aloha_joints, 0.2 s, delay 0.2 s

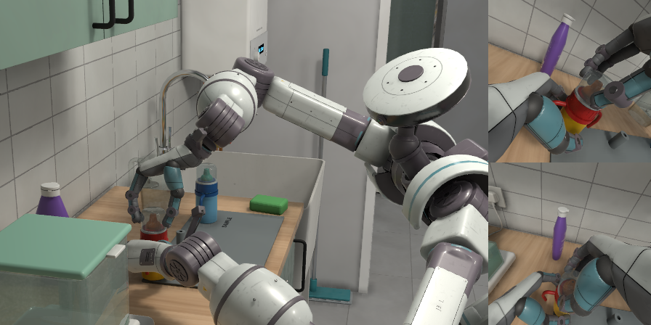R joints 149 19 -95 104 -110 83 -63, 763 136 151, 15 31 -94, 91 -41 1, 50, tips 23 22 153, 34 90 155, 9 94 155. L joints 83 55 -37 110 90 -48 52, 762 138 49, -10 -85 -53, -99 11 1, 55, tips 24 -18 153, 30 -94 155, 6 -94 155. Torso joints 274. Base. Camera 658 1563 712, -6 -95 -29, -100 6 2
[1.447, 0.965, -0.649, 1.921, 1.568, -0.839, 0.900, 0.47, 0.024, -0.018, 0.153, 0.030, -0.094, 0.155, 0.006, -0.094, 0.155, 2.609, 0.340, -1.667, 1.811, -1.920, 1.448, -1.095, 0.42, 0.023, 0.022, 0.153, 0.034, 0.090, 0.155, 0.009, 0.094, 0.155, 0.274, 0.000, 0.000, 0.000]

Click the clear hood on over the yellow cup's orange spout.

[1.448, 0.973, -0.639, 1.916, 1.587, -0.847, 0.888, 0.65, 0.022, -0.009, 0.153, 0.030, -0.107, 0.155, 0.006, -0.108, 0.155, 2.627, 0.351, -1.649, 1.811, -1.896, 1.462, -1.113, 0.62, 0.022, 0.011, 0.153, 0.034, 0.104, 0.155, 0.009, 0.106, 0.155, 0.274, 0.000, 0.000, 0.000]
